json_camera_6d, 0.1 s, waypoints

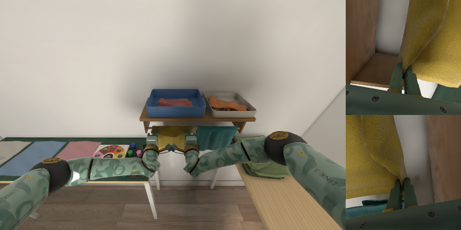R 82 95 643, -2 -52 85, 0 -85 -52, 6. L -99 96 647, -1 -52 86, -1 86 52, 6. Base. Head 0 34. Camera 1486, 0 -82 -57
{"right": {"position": [0.082, 0.095, 0.643], "rotation": [-1.000, 0.008, -0.014, 0.001, -0.853, -0.521], "gripper": 0.006}, "left": {"position": [-0.099, 0.096, 0.647], "rotation": [1.000, 0.006, 0.013, -0.011, 0.856, 0.517], "gripper": 0.006}, "base": [0.000, 0.000, 0.000], "head": [0.001, 0.600]}

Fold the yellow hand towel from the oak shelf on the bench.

{"right": {"position": [0.082, 0.112, 0.609], "rotation": [-1.000, 0.002, -0.008, 0.001, -0.896, -0.443], "gripper": 0.006}, "left": {"position": [-0.099, 0.113, 0.612], "rotation": [1.000, 0.002, 0.018, -0.009, 0.898, 0.439], "gripper": 0.006}, "base": [-0.001, 0.000, 0.000], "head": [-0.002, 0.603]}
